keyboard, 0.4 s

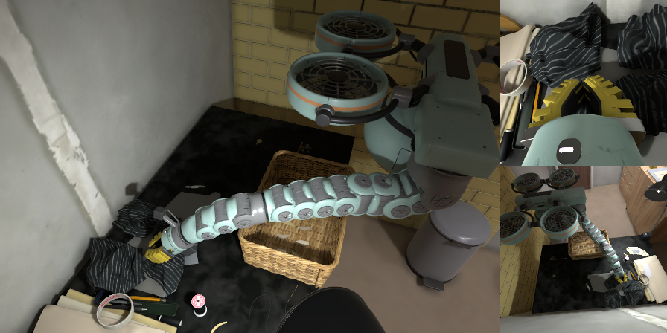R -252 779 476, -80 59 -6, 2 14 99, 0. Camera 818, 0 70 71, 100 0 0

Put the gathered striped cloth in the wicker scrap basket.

> d19 r30 w23 e2 l9
